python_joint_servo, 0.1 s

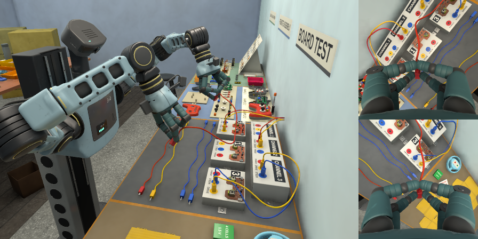R joints 143 57 -106 106 -72 90 -87, 471 -232 218, 42 6 -90, 66 -70 26, 0, tips 19 -4 109, 19 8 109, -19 15 131, -19 -8 128. L joints 133 28 -105 82 -64 77 -93, 546 73 221, 39 -22 -89, -78 -59 -20, 0, tips 19 4 109, 19 -8 109, -19 -13 130, -19 10 128. Torso joints 483. Base. Camera 612 -814 539, -21 88 -43, 97 22 -1
right.servo_j([2.489, 0.991, -1.856, 1.858, -1.254, 1.571, -1.524])
right.gripper.move(0.000)
right.move_thumb(0.019, -0.004, 0.109)
right.move_index(0.019, 0.008, 0.109)
right.move_middle(-0.019, 0.015, 0.131)
right.move_ring(-0.019, -0.008, 0.128)
left.servo_j([2.328, 0.488, -1.837, 1.427, -1.118, 1.349, -1.618])
left.gripper.move(0.000)
left.move_thumb(0.019, 0.004, 0.109)
left.move_index(0.019, -0.008, 0.109)
left.move_middle(-0.019, -0.013, 0.130)
left.move_ring(-0.019, 0.010, 0.128)
torso.move(0.483)
base.move(0.000, 0.000, 0.000)

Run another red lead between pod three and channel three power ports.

right.servo_j([2.480, 1.025, -1.897, 1.840, -1.341, 1.419, -1.454])
right.move_thumb(0.019, -0.003, 0.108)
right.move_index(0.019, 0.005, 0.107)
right.move_middle(-0.019, 0.002, 0.126)
right.move_ring(-0.019, 0.005, 0.122)
left.servo_j([2.243, 0.407, -1.846, 1.307, -1.200, 1.124, -1.520])
left.move_thumb(0.019, 0.003, 0.108)
left.move_index(0.019, -0.005, 0.108)
left.move_middle(-0.019, -0.003, 0.126)
left.move_ring(-0.019, 0.000, 0.124)
